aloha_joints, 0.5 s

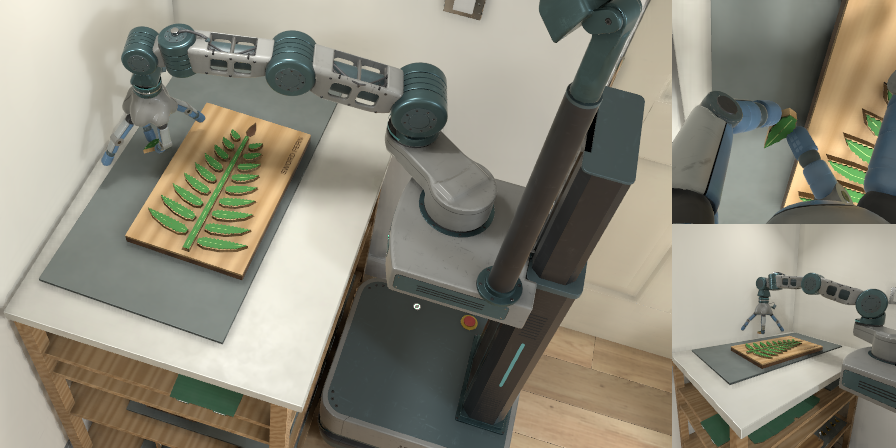R joints 37 -51 68 31 1 81 -131, 723 27 84, 1 0 -100, -81 59 -1, 15, tips 0 -17 157, 114 0 146, 0 17 158, -114 0 146. Torso joints 594. Base. Camera 91 1109 1491, 11 -58 -81, -95 -29 8
[0.654, -0.893, 1.183, 0.535, 0.017, 1.417, -2.289, 0.09, 0.000, -0.017, 0.157, 0.114, 0.000, 0.146, 0.000, 0.017, 0.158, -0.114, 0.000, 0.146, 0.594, 0.000, 0.000, 0.000]

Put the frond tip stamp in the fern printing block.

[1.013, -1.247, 1.081, 0.718, 0.005, 1.338, -1.448, 0.00, 0.000, -0.013, 0.156, 0.114, 0.000, 0.146, 0.000, 0.012, 0.155, -0.114, 0.000, 0.146, 0.593, 0.000, 0.000, 0.000]
